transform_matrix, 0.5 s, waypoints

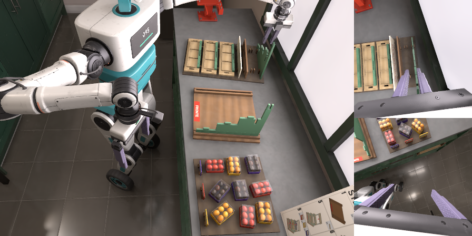R 320 -391 1094, 0 0 -100, 0 -100 0, 128. L 575 519 1018, -9 22 -97, 94 34 -1, 26. Base. Camera 606 -736 1816, -24 57 -79, 90 43 4
right matrix: 1.000 0.001 0.001 0.320 0.001 -1.000 0.000 -0.391 0.001 0.000 -1.000 1.094; gripper: 0.128
left matrix: -0.332 0.939 -0.085 0.575 0.914 0.343 0.215 0.519 0.231 -0.007 -0.973 1.018; gripper: 0.026
base: 0.000 0.000 0.000

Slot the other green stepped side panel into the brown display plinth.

right matrix: 1.000 0.001 -0.001 0.321 0.001 -1.000 0.002 -0.390 -0.001 -0.002 -1.000 1.095
left matrix: -0.303 0.950 -0.073 0.582 0.922 0.312 0.229 0.527 0.240 0.003 -0.971 1.018
